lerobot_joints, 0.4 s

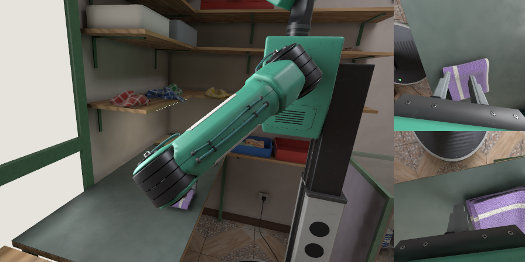R joints 32 25 -76 102 37 -83 71, 403 -40 828, 2 6 -100, -3 100 6, 0. L joints 47 43 -91 119 37 -73 -21, 410 132 894, 19 -10 -98, 95 -24 21, 38. Torso joints 826. Base. Camera 124 867 1387, 28 -92 -28, -95 -31 5
{"right_j1.pos": 32.0, "right_j2.pos": 24.9, "right_j3.pos": -76.4, "right_j4.pos": 102.1, "right_j5.pos": 36.8, "right_j6.pos": -82.9, "right_j7.pos": 70.6, "right_grip.pos": 0, "left_j1.pos": 46.8, "left_j2.pos": 42.8, "left_j3.pos": -91.0, "left_j4.pos": 119.2, "left_j5.pos": 36.6, "left_j6.pos": -72.8, "left_j7.pos": -21.5, "left_grip.pos": 34, "t1.pos": 825.7, "forward.pos": 0.0, "left.pos": 0.0, "turn_left.pos": 0.0}

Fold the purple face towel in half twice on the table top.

{"right_j1.pos": 32.7, "right_j2.pos": 22.8, "right_j3.pos": -77.7, "right_j4.pos": 100.2, "right_j5.pos": 35.5, "right_j6.pos": -86.3, "right_j7.pos": 71.6, "right_grip.pos": 3, "left_j1.pos": 42.8, "left_j2.pos": 44.7, "left_j3.pos": -90.1, "left_j4.pos": 121.5, "left_j5.pos": 29.5, "left_j6.pos": -71.0, "left_j7.pos": -13.7, "left_grip.pos": 37, "t1.pos": 825.7, "forward.pos": 0.0, "left.pos": 0.1, "turn_left.pos": 0.0}
